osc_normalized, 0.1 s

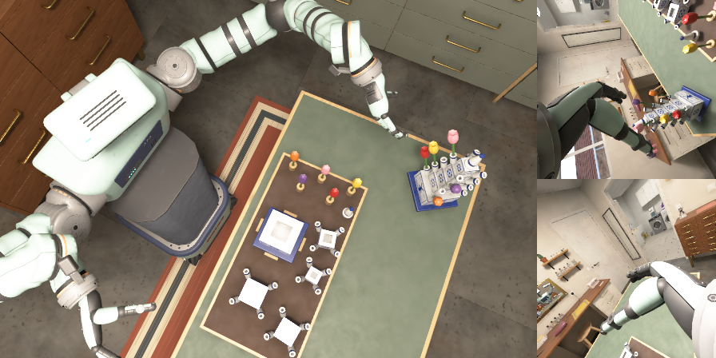R 449 -290 425, 92 35 -19, 35 -94 -8, 81, tips 13 -10 103, 18 89 104, 3 90 105. L 633 346 320, 66 40 -63, -53 85 -1, 81, tips 13 10 103, 18 -89 104, 3 -90 105. Base. Camera 590 -129 1102, -15 25 -96, 86 52 0

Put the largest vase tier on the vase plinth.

[-0.004, 0.000, 0.002, 0.000, 0.000, 0.000, -1.00, 0.000, 0.000, 0.000, 0.000, 0.000, 0.000, 0.000, 0.000, 0.000, -0.036, -0.029, -0.011, -0.072, 0.107, -0.010, -1.00, 0.000, 0.000, 0.000, 0.000, 0.000, 0.000, 0.000, 0.000, 0.000, 0.000, 0.000, 0.000]
